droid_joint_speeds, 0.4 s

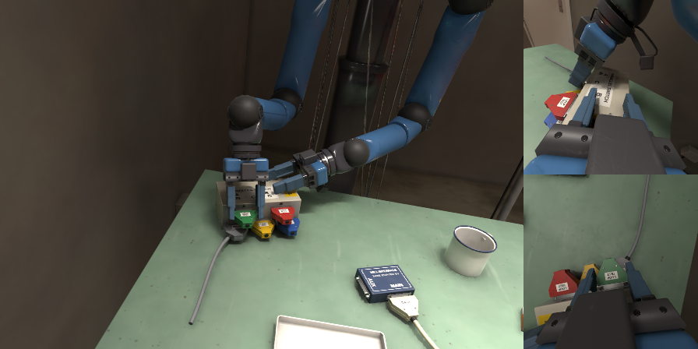R joints 17 18 93 14 -88 -30, 614 -319 67, 44 13 -89, 28 -96 0, 54. L joints -40 14 78 53 -31 -56, 504 -265 92, 40 -88 -27, -91 -42 0, 50. Torso joints 673. Camera 1301 -270 584, -86 -3 -51, -9 99 10

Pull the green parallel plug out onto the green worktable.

[-0.02, 0.09, -0.13, 0.04, 0.01, -0.13, 0.55, 0.00, 0.00, -0.01, 0.01, 0.00, -0.01, 0.47, 0.000]
